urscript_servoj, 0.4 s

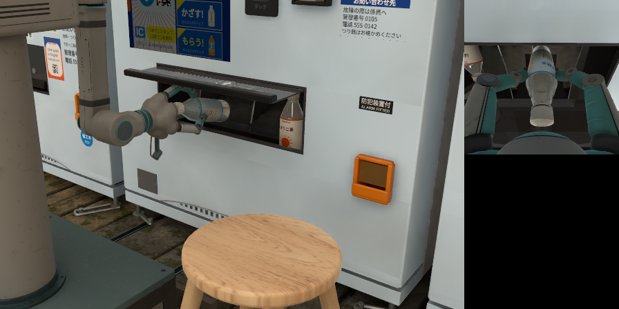R joints -18 77 51 55 18 -91 -59, 600 29 146, 100 0 -4, 2 87 50, 58, tips 0 -41 178, 35 20 178, -31 19 178. Camera -498 -971 553, 74 58 -35, 62 -79 0
servoj([-0.3117, 1.3422, 0.8914, 0.9583, 0.3077, -1.5802, -1.0371])
rq_move(174)
set_thumb([0.000, -0.041, 0.178])
set_index([0.035, 0.020, 0.178])
set_middle([-0.031, 0.019, 0.178])

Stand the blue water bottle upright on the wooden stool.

servoj([-0.3580, 1.2376, 1.0229, 1.1262, 0.3577, -1.7104, -0.9689])
rq_move(195)
set_thumb([0.000, -0.013, 0.167])
set_index([0.002, 0.002, 0.161])
set_middle([0.000, 0.000, 0.159])
